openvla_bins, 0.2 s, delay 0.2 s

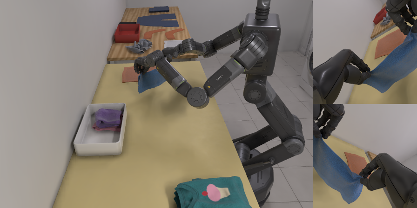R 47 -253 1609, -23 64 73, -79 -56 25, 1, tips 11 33 124, 22 48 125, 6 51 127, -13 47 122, -28 49 109. L -80 -189 1516, -22 64 74, 44 74 -51, 0, tips 17 -38 125, 21 -52 126, 6 -49 125, -12 -47 121, -28 -49 109. Base. Camera 823, -3 -85 -53

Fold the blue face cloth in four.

128 128 128 128 128 128 0 128 128 128 128 128 128 128 128 128 128 128 128 128 128 128 128 128 128 128 128 128 0 128 128 128 128 128 128 128 128 128 128 128 128 128 128 128 123 149 128
